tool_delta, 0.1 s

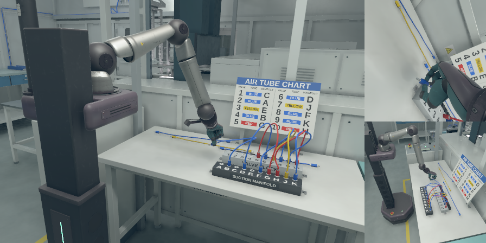R 177 481 1192, 30 95 -5, 16 0 99, 0, tips 18 35 106, 19 57 107, 7 45 63, -10 42 56, -22 42 51. Base. Camera 554, 1 29 96, 100 -2 0

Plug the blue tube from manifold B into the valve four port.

R424492510506468511499t503521486i505479485m500500500r500500500l500500500 B500500500
